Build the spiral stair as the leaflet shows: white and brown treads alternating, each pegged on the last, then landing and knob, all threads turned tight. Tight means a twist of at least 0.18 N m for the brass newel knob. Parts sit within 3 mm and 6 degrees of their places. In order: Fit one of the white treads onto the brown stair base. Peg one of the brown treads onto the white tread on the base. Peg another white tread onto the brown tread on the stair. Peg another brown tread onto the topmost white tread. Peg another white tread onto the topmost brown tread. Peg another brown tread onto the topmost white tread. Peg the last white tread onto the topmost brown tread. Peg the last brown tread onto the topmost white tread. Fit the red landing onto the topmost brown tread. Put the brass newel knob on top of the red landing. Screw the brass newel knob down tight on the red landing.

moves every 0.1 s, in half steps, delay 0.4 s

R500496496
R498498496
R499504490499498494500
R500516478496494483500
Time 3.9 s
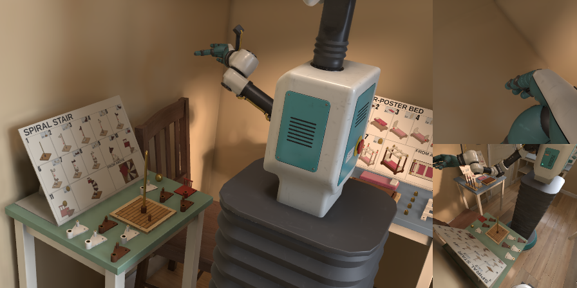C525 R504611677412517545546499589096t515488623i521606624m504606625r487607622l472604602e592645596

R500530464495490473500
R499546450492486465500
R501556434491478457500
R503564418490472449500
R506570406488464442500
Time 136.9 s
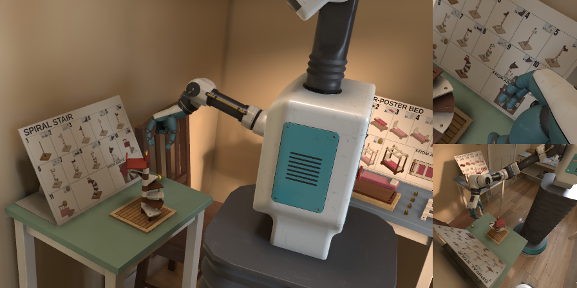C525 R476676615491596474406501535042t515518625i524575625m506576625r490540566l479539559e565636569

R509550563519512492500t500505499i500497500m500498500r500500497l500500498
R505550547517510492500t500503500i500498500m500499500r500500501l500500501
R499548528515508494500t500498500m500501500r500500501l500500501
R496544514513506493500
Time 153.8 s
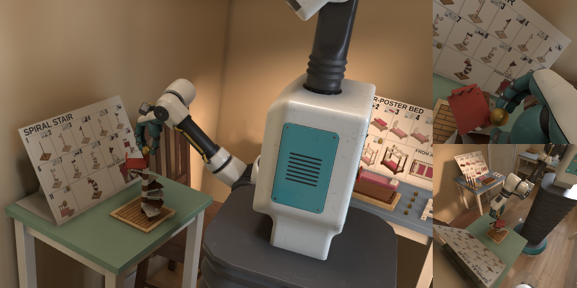C525 R469662578501600500424500564027t515525624i524567625m506568625r490543556l478541551e546660535

R500492498498394502500
R498494498498392502500
R498494498498390502500
R498494496498420502500
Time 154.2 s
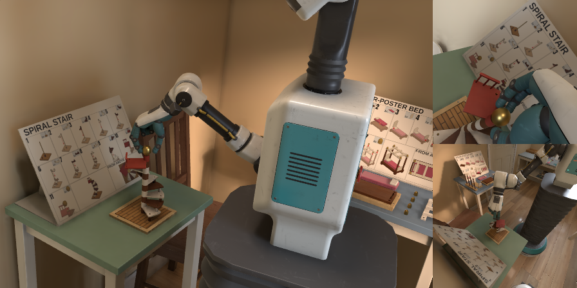C525 R469662578501600501400501498027t515526624i524567625m506568625r490543556l478541551e559649556

R499494494500460502500i500502500r500499501l500499501
R502496496500490500500t500499500r500500503l501498503
Rr500499504l501498505
Rm500501500r500498507
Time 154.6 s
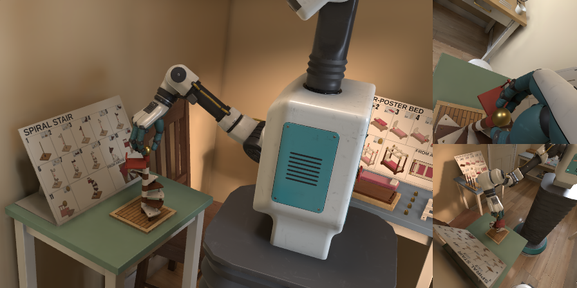C525 R468662578500600500436500423026t515526624i524567625m506568625r490543556l478541551e545641562

hold
Rr500499505l500500502
R498498498r500500502
Rl500500502
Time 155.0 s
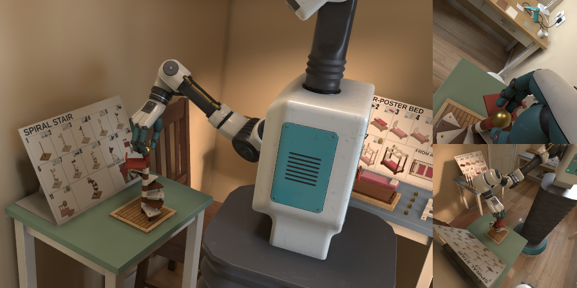C525 R469662578500600499443500418028t515525624i524569625m506568625r490542560l479539555e543640562

Rr500500501
Rl500500502
hold
hold
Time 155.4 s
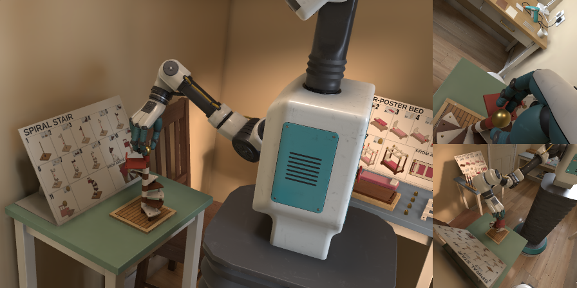C525 R468662578500600499443500418029t515525624i524569625m506569625r490540565l479539557e543640561

Rt500504500i499495500m500495500
hold
Ri500495500m500495500
Rt500503500m500495500
Rt501500500i500499500m500499500
Rt501506499i499497499m500498499r500500498l501500499
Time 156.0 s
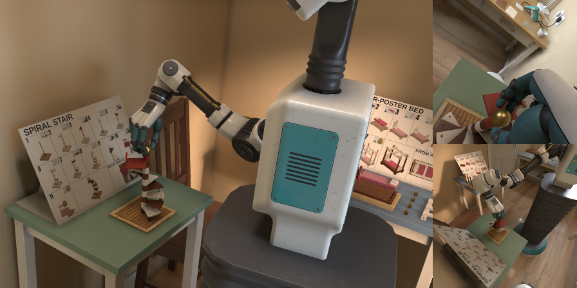C525 R468662578500600499443500418024t515527624i524566625m506567625r490540566l478539560e543640561

Rt501511497i499494498m500495497r500500497l501500497
Rt501513496i499493498m500494497r500500497
R500496498500510500500t501513496i499492498m500493497r500500497l501500497
R500496498502546500500r500500497
R502498498502584500500t500510497i499494498m500495498r500500497l501501498
R504498496500602500500t501509498m500495499r500500497l500500498
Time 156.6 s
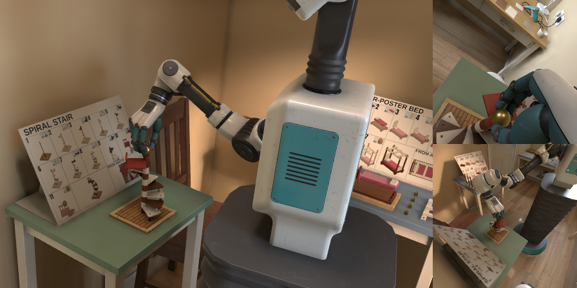C525 R468662578500600499443500418019t515530624i524563625m506564625r490540564l479539558e543640561

R502498496500608500500t502510497l500500498
R498498496500608500500t503512497i499494498m500494498r500501497l500500498
R498498496502606500500i499493498m500493497l500501498
R498498498502602500500t503513497
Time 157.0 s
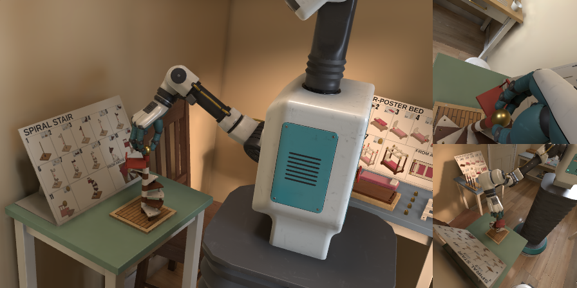C525 R468662578501600500411500455018t514530624i524563625m506564625r490540560l479540554e556644562

R498498498500598500500r499501499l500501499
R500498496500598500500l500501499
R500498496500598498500
R500498496500602496500r500501499
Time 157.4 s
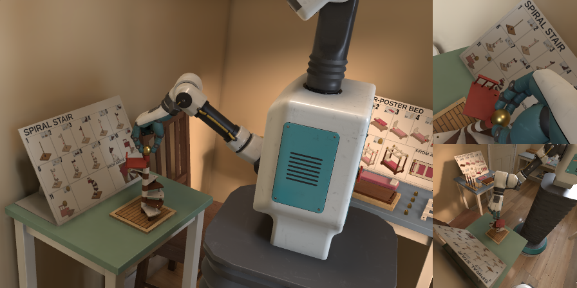C525 R468662578500600500404500529018t515530624i524562625m506563625r491541557l479540552e556655549

R498498496500604496500t502512496i498494498m500494498l500501500
R498498496502576498500t501505498i499497499m500497499
Rt500499500i500501500m500501500r500499501l500499500
R502498498500476498500t500498500i501503500m500503500l500499500
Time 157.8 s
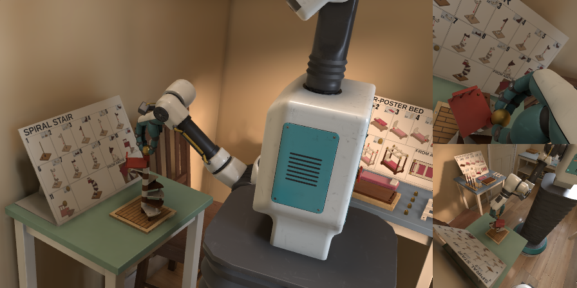C525 R468662578499600499439500579018t515530624i524562625m506563625r490542557l478541551e543661532

R502498498500430498500t500497500i501505500m500504500
R502496496500422498500t500498500
R502496496500440500500i500502500m500502500
R499496494500458500500i499501500r500500502l501499502
